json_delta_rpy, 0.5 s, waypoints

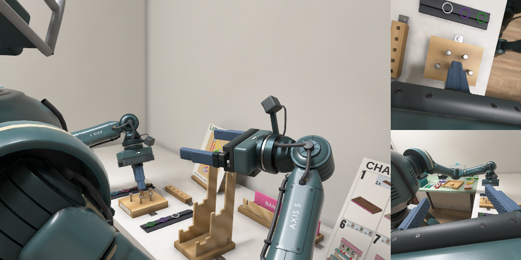R 391 -98 340, -32 95 -7, 94 32 9, 110. L 478 323 72, 0 -42 -91, -100 -1 1, 0. Base. Camera -9 -586 530, 59 77 -25, 80 -60 3

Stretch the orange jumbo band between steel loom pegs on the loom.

{"left": {"position": {"x": -19.8, "y": -1.2, "z": -1.8}}}
